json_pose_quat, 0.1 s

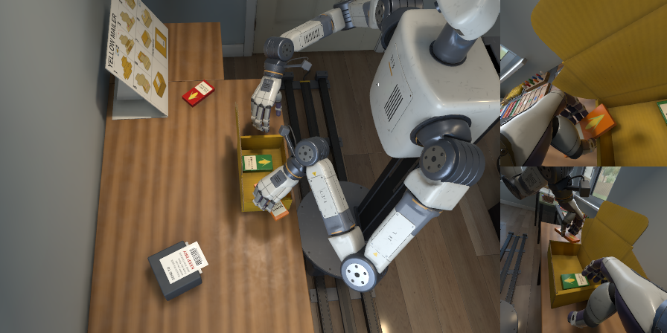R 378 -144 125, -13 33 -94, 58 79 19, 72, tips 15 3 124, 21 90 126, 4 91 125, -13 91 122, -27 89 109. L 417 116 121, -1 0 -100, -91 -42 1, 40, tips 15 -15 124, 21 -70 125, 4 -70 126, -12 -68 122, -28 -66 109. Camera 568 620 1256, -8 -47 -88, -100 8 5
{"right": {"position": [0.378, -0.144, 0.125], "rotation": [0.113, -0.293, -0.939, -0.138], "gripper": 0.072, "thumb": [0.015, 0.003, 0.124], "index": [0.021, 0.090, 0.126], "middle": [0.004, 0.091, 0.125], "ring": [-0.013, 0.091, 0.122], "little": [-0.027, 0.089, 0.109]}, "left": {"position": [0.417, 0.116, 0.121], "rotation": [0.002, 0.842, -0.539, -0.006], "gripper": 0.040, "thumb": [0.015, -0.015, 0.124], "index": [0.021, -0.070, 0.125], "middle": [0.004, -0.070, 0.126], "ring": [-0.012, -0.068, 0.122], "little": [-0.028, -0.066, 0.109]}}

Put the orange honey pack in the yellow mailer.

{"right": {"position": [0.369, -0.206, 0.126], "rotation": [0.166, -0.443, -0.858, -0.199], "index": [0.021, 0.091, 0.125], "middle": [0.004, 0.091, 0.126], "ring": [-0.012, 0.090, 0.122], "little": [-0.028, 0.093, 0.108]}, "left": {"position": [0.419, 0.036, 0.121], "rotation": [0.001, 0.762, -0.648, -0.006], "gripper": 0.026, "thumb": [0.015, -0.030, 0.122], "index": [0.021, -0.062, 0.124], "middle": [0.004, -0.064, 0.124], "ring": [-0.012, -0.066, 0.121]}}
